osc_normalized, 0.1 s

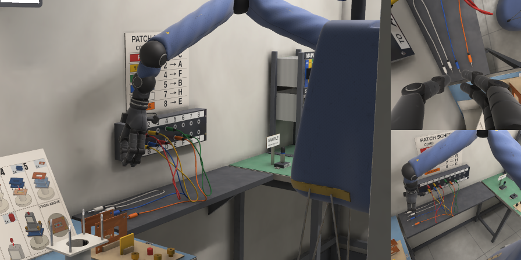R 754 196 1017, 21 10 -97, -90 41 -15, 21, tips 0 -23 177, 15 21 178, -15 21 178. Base. Camera -635 1636 1481, 60 -78 -18, -79 -61 0

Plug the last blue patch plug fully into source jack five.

[0.014, 0.063, -0.114, -0.044, -0.006, 0.109, 0.72, 0.000, 0.000, 0.000, 0.000, 0.000, 0.000, 0.000, 0.000, 0.000, 0.000, 0.000, 0.000]
